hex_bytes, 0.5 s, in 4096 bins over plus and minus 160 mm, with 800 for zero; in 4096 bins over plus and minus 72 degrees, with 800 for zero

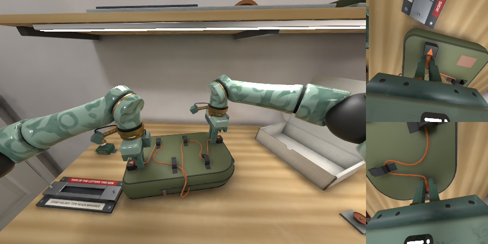R 122 331 397, -1 100 0, -14 0 99, 11. L -141 331 275, 1 100 0, -14 0 99, 11. Base. Head 0 32. Camera 1256, 0 53 85, 100 0 0

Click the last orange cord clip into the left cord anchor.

7F87F87FF800800800FFF8167FF800800800800FFF800800800800800
